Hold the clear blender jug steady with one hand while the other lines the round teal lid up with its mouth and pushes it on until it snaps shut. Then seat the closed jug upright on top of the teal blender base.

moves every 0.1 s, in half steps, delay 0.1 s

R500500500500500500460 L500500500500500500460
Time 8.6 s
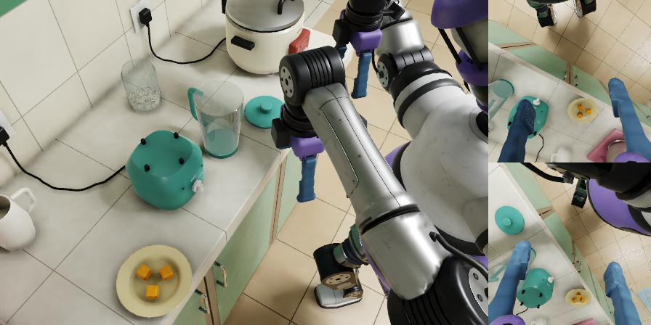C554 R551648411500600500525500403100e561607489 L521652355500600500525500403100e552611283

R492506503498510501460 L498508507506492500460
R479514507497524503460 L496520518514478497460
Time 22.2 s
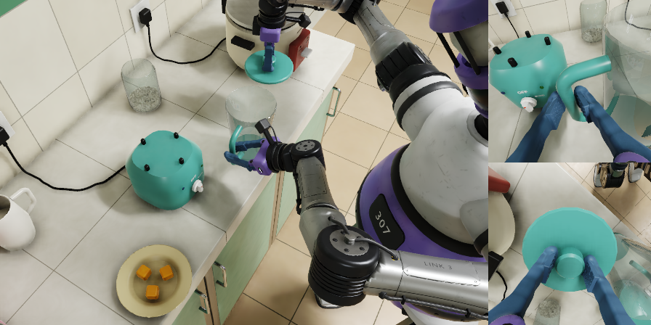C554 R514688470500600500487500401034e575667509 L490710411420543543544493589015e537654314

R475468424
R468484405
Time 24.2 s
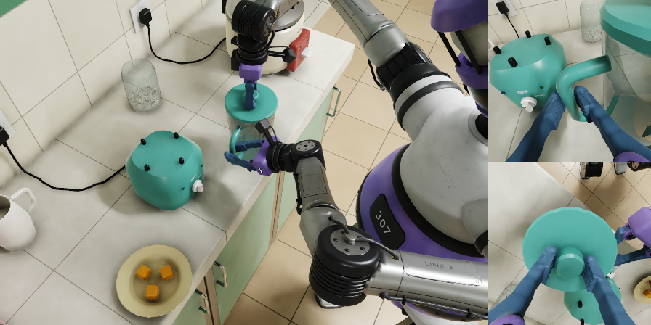C554 R503686433499600500487500401034e547642499 L490710411420543543544493589015e537654314

Re502496499
R501518502
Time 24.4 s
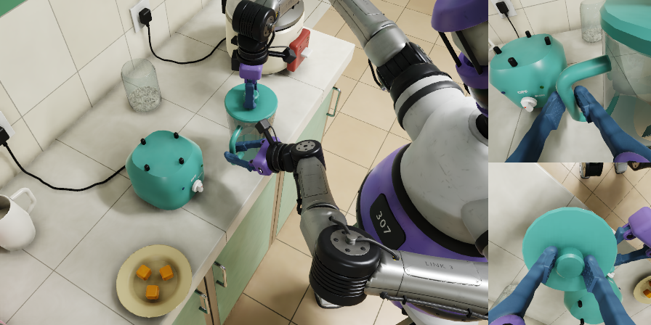C554 R503686433499600500487500401034e547642499 L490710411420543543544493589015e537655314

R500510500
R500504500501500497500
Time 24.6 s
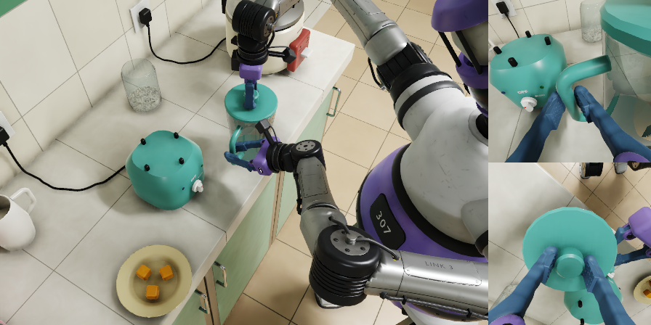C554 R503686433499600500487500401034e548641499 L490710411420543543544493589015e537655314

R500498500
R500496500
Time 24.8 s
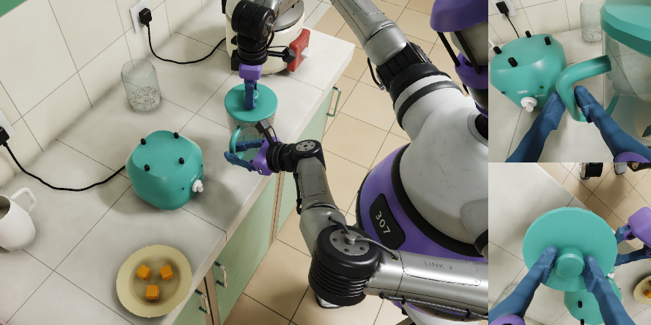C554 R503686433500600500487500401034e547641499 L490710411420543543544493589015e537654314

R500494500
hold
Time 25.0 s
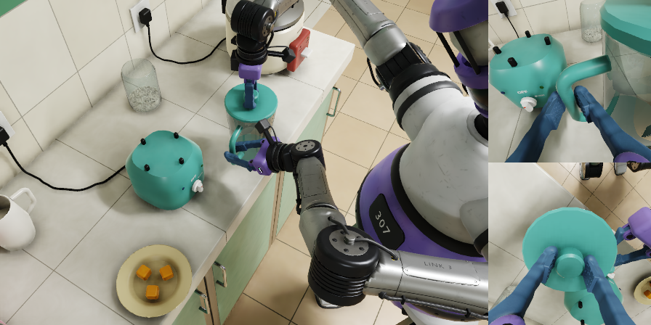C554 R503686433500600500487500401034e547641499 L490710411420543543544493589015e537654314

hold
hold
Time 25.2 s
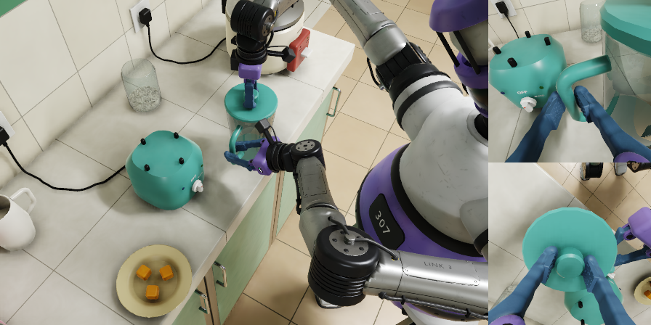C554 R503685433500600500487500401034e547640499 L490709411420543543544493589015e537654314

R500500500
hold
hold
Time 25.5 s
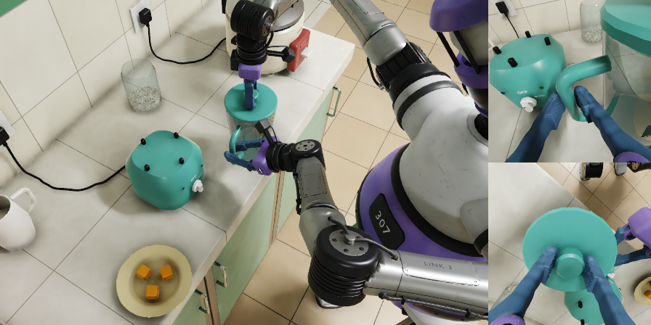C554 R502686433500600500487500401034e547640499 L490710411420543543544493589015e537654314

hold
R500498500500500500522
hold
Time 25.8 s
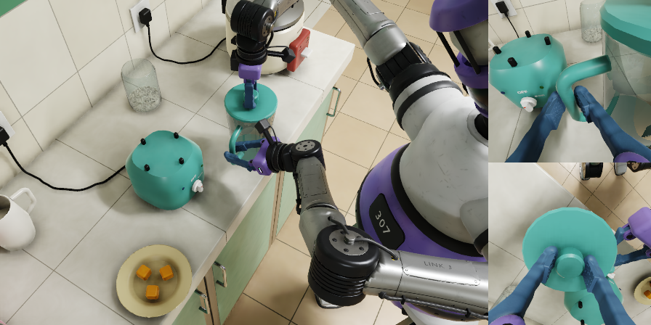C554 R502686433500600500487500401034e547640499 L490710411420543543544493589015e537654314

hold
hold
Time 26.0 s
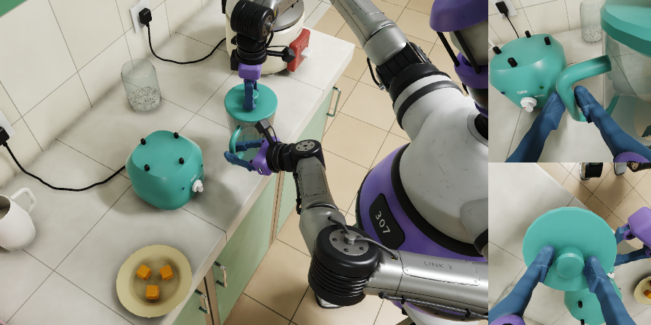C554 R502685433500600500487500401053e547640499 L490710411420543543544493589015e537654314

hold
Re502494499
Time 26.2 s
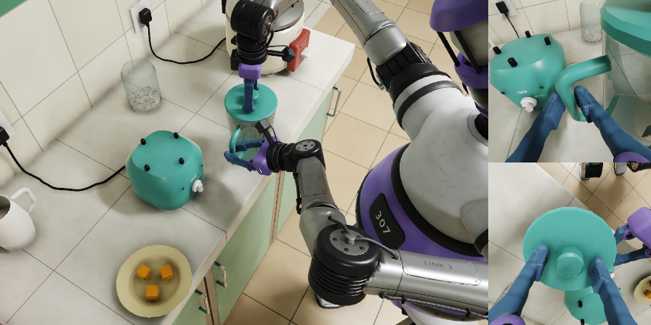C554 R502685433500600500487500401056e547640499 L490710411420543543544493589015e537654314

Re506480498
Re509470497
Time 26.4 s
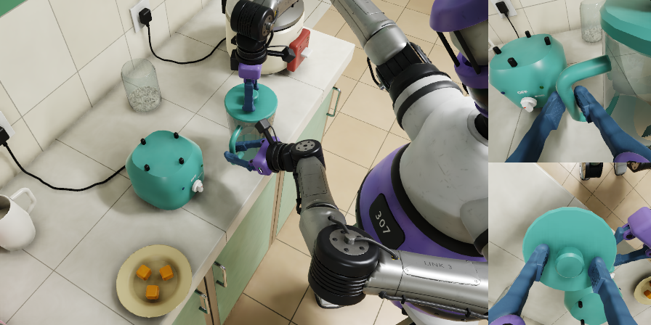C554 R502685433500600500487500401056e547640499 L490710411420543543544493589015e537654314

Re511466496
Re513462493
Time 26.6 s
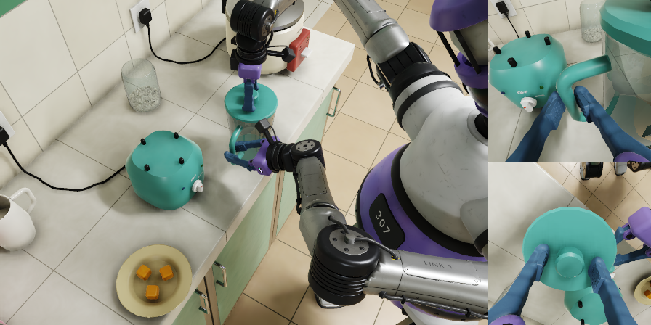C554 R502685433500600500487500401056e549635498 L490710411420543543544493589015e537654314

Re512462492
Re513458489
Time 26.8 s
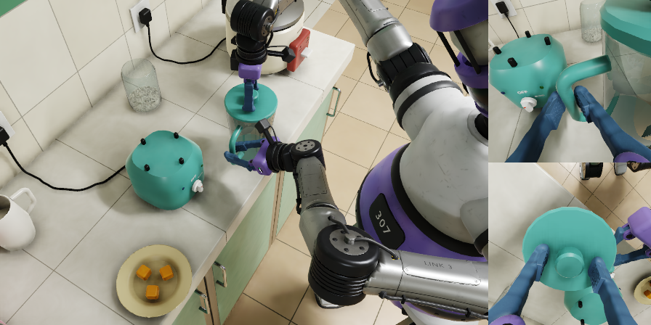C554 R502685433500600500487500401056e550632498 L490710411420543543544493589015e537654314

Re514452486
Re515450484
